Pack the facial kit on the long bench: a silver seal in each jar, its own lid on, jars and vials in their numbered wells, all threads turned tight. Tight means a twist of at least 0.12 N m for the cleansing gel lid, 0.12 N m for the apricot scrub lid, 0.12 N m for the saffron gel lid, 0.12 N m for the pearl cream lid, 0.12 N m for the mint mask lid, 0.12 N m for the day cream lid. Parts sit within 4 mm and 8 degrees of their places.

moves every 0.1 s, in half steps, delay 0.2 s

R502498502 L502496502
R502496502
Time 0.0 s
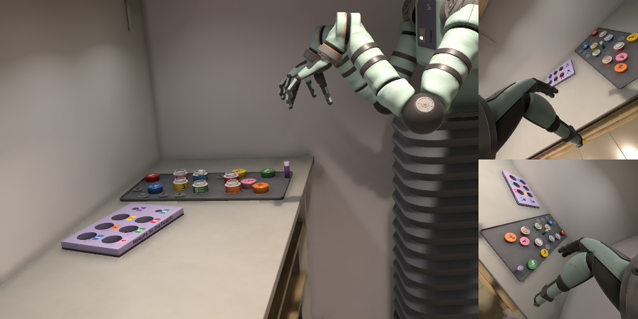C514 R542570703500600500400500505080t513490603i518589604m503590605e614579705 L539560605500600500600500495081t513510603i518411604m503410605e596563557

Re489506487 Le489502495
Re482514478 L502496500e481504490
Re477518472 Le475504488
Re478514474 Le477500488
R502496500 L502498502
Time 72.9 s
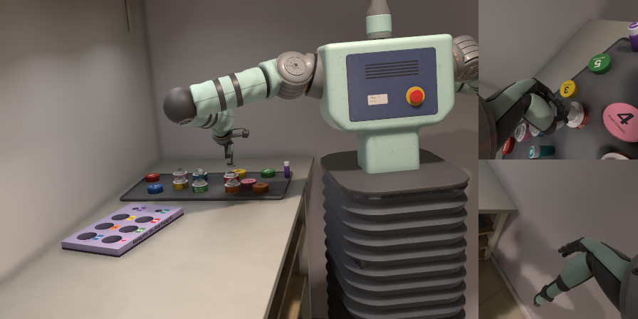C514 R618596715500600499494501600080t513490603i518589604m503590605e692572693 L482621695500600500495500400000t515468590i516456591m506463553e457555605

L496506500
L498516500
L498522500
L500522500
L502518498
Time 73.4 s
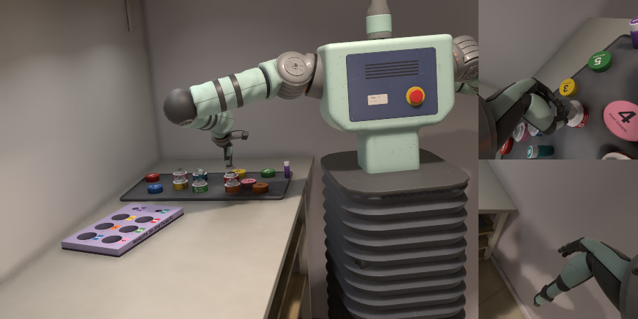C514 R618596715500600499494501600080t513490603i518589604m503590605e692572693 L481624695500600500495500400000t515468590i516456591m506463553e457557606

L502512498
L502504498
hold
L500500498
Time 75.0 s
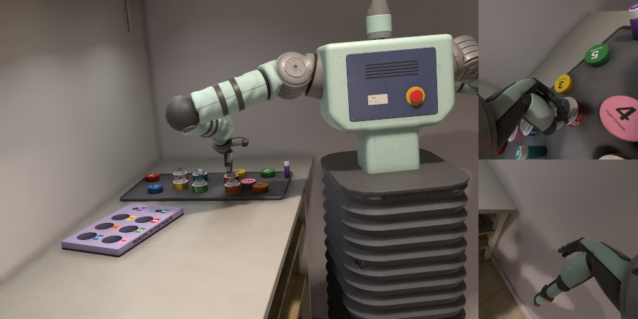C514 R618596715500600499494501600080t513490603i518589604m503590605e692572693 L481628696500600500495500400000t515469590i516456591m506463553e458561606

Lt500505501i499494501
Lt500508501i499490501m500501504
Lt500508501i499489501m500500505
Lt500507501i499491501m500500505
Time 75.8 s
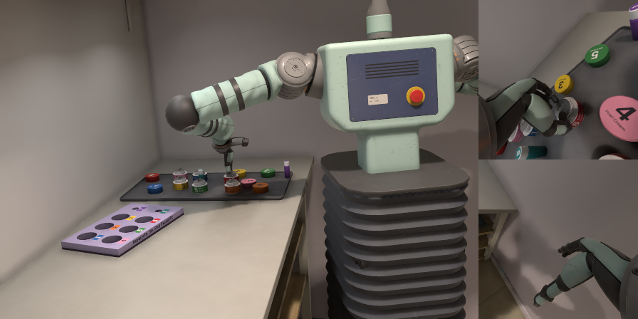C514 R618596715500600499494501600080t513490603i518589604m503590605e692572693 L481628696500600500495500400012t515478590i515444591m506463559e458560606

L500496498m500500497
L502492498m500500497
L502486498t500498500i500502500m500500497
L502482498t500502501i499497502m500500504
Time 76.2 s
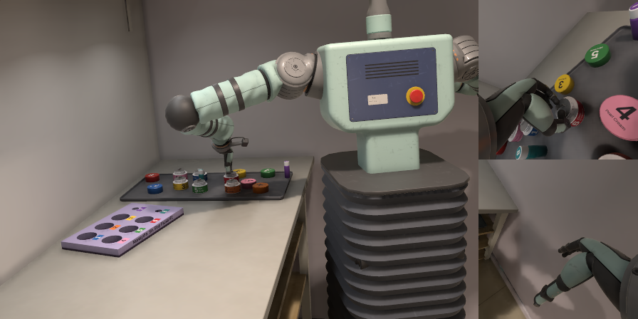C514 R618596716500600499494501600080t513490603i518589604m503590605e692572693 L481628696500600500495500400005t515474589i515449590m505464559e458560606

L504480500
L507476509500482500500t500502501
L510472521500460500500i500499500
L515478533500436500500
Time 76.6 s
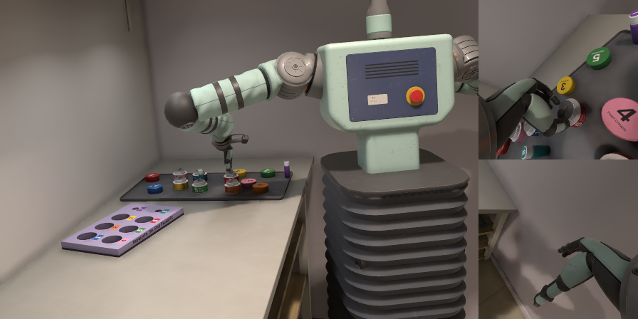C514 R618596715500600499494501600080t513490603i518589604m503590605e692572693 L481625696500600500495500400006t515474590i515447591m505464560e458558606

L518490541500418500500
L518494543500412500500
L518494541500416502500e541600595
L517496533500432502500
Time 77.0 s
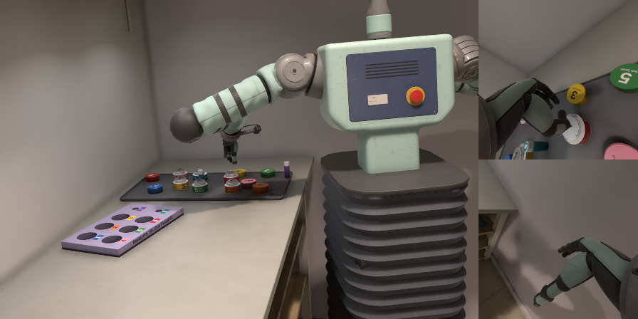C514 R618596715500600500494500600080t513490603i518589604m503590605e692572693 L484622702501600500540499408007t515475590i515446592m505464562e460572614

L514496525500452502500
L509496515500470502500
L505498508500484502500
hold
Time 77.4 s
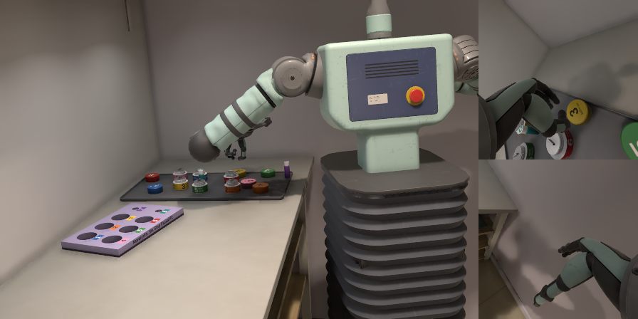C514 R618596716500600499494501600080t513490603i518589604m503590605e692572692 L487621710500600500580500440007t515475590i515446592m505464562e469590632

hold
hold
Li500500501
Lt500504505i499494507m500500506
Lt500514512i499483513m499491526
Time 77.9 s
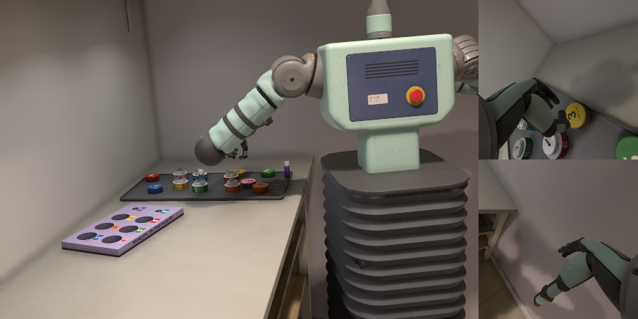C514 R618596715500600499494501600080t513490603i518589604m503590605e692572692 L488622712500600500584500446007t515475590i515446592m505464562e471593635

Lt500526514i504471512m499468540
Lt500528508i505474505m499451534
Li504484499m501456517
Lt498512498i503493498
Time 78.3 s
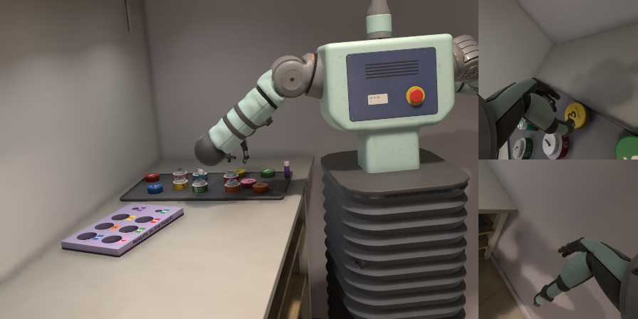C514 R618596715500600499494501600080t513490603i518589604m503590605e692572692 L488622712500600500584500446047t515494605i516421606m504447597e471593635

Li502497499m501490499
hold
L502496498
L502498498500498500500t500491501i500509501m500506500
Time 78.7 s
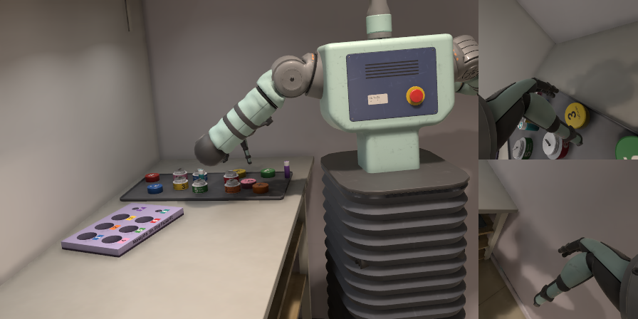C514 R618596715500600499494501600080t513490603i518589604m503590605e692572692 L488622712500600500584500446081t513510603i520411604m505412605e471592635

L502506498500496500500t500491501
L500516500500494500500i500507501m500506501
L500528498500490500500t500496500i500503500m500506500
L502534498502490500500t500497500i500502500m500502500
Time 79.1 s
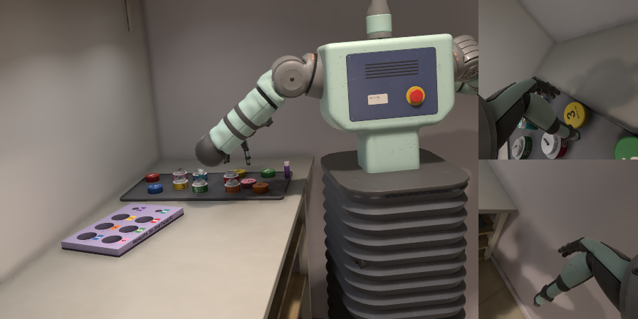C514 R618596715500600499494501600080t513490603i518589604m503590605e692572692 L488623712499600500585500447072t513502604i520419605m505416605e472593635

L502530498t500493501i500505500m500504500
L502522498t500499500i500501500m500501500
L500512498t500501500m500502500
L500504498
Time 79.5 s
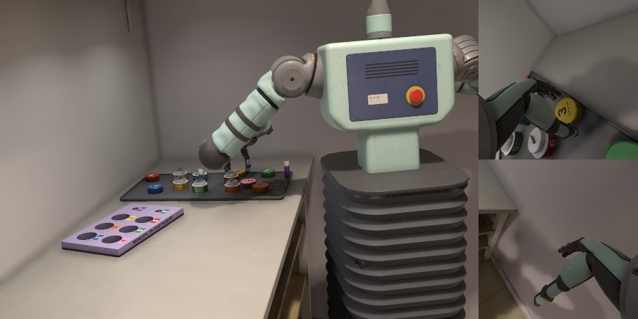C514 R618596716500600499494501600080t513490603i518589604m503590605e692572692 L488630712500600500588500452062t513497605i520423605m505421605e474596634

Li500499500
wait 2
Lt500496500i500505500m500505500
hold
Lt500496500i500505500m501505500
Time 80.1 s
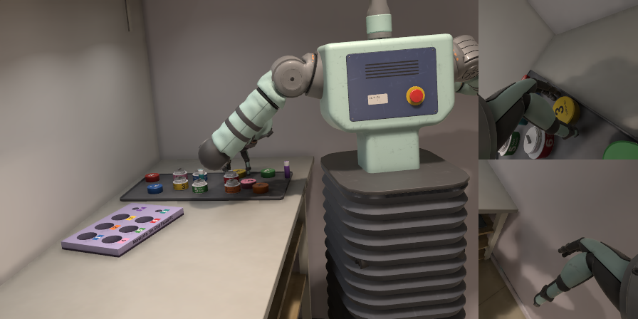C514 R618596715500600499494501600080t513490603i518589604m503590605e692572692 L488632712500600501588501452064t513499605i520422605m505422605e474596634

Lt500496500i500505500m501505500
Lt500496500i500505500m500505500
Lt500496500i500505500m500505500
Lt500496500i500505500m500505500
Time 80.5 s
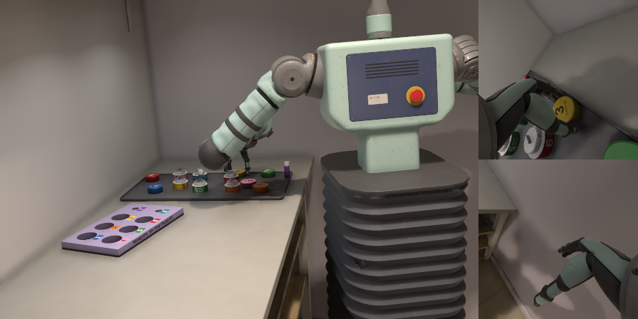C514 R618596715500600499494501600080t513490603i518589604m503590605e692572692 L488632712500600501588501452052t513494605i520429605m506429605e474596634

Lt500496500i500505500m500505500
Lt500501500i501500500m500505500
Lt500494500i500502500m500502500
Lt501478496i499510498m500508497
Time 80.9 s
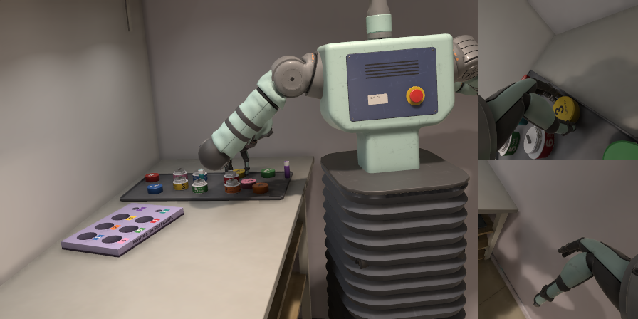C514 R618596715500600499494501600080t513490603i518589604m503590605e692572692 L488632712500600501588501452045t513492605i520434605m505434605e474596634

Lt503463490i498518496m499515495
L502494500t504460487i498520495m499518493
L502486498t504460486i498523494m499521493
L498472496500498500500
L491452493500494500500e497496508
